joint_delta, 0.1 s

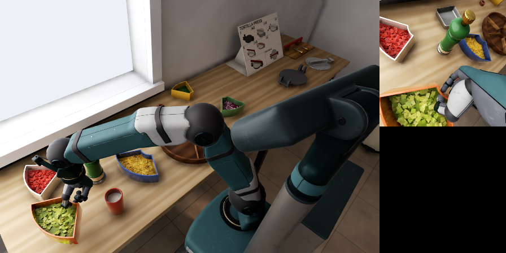R joints -45 23 91 65 121, 426 394 906, -14 58 -80, 19 -78 -60, 2, tips 18 33 107, 19 56 107, 6 44 64. Torso joints 476. Camera -64 457 1645, 46 -55 -69, -72 -69 7

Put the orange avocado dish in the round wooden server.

R559435562502297498t500508495i501494498m500501499
